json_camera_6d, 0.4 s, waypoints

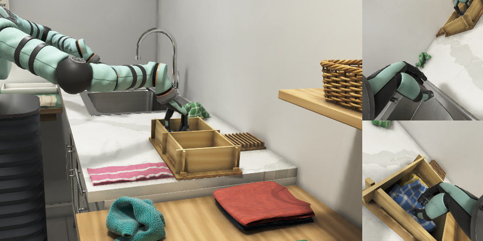R -24 36 1289, -20 96 22, 94 12 33, 18, tips 13 24 104, 18 54 105, 4 54 105. L -294 -141 1653, 17 95 27, -98 17 5, 27, tips 12 -19 105, 18 -58 105, 3 -58 105. Base. Camera 443, 3 -96 -27
{"right": {"position": [-0.024, 0.036, 1.289], "rotation": [-0.288, -0.269, 0.919, 0.937, 0.119, 0.329], "gripper": 0.018, "thumb": [0.013, 0.024, 0.104], "index": [0.018, 0.054, 0.105], "middle": [0.004, 0.054, 0.105]}, "left": {"position": [-0.294, -0.141, 1.653], "rotation": [-0.006, 0.276, -0.961, -0.985, 0.167, 0.054], "gripper": 0.027, "thumb": [0.012, -0.019, 0.105], "index": [0.018, -0.058, 0.105], "middle": [0.003, -0.058, 0.105]}, "base": [0.000, 0.000, 0.000]}

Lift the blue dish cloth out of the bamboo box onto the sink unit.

{"right": {"position": [-0.011, -0.029, 1.273], "rotation": [-0.288, -0.268, 0.919, 0.957, -0.049, 0.286], "gripper": 0.018, "thumb": [0.013, 0.024, 0.104], "index": [0.018, 0.055, 0.105], "middle": [0.004, 0.054, 0.105]}, "left": {"position": [-0.294, -0.142, 1.653], "rotation": [-0.006, 0.275, -0.961, -0.985, 0.167, 0.054], "gripper": 0.026, "thumb": [0.012, -0.020, 0.105], "index": [0.018, -0.059, 0.105], "middle": [0.003, -0.059, 0.105]}, "base": [0.000, 0.000, 0.000]}
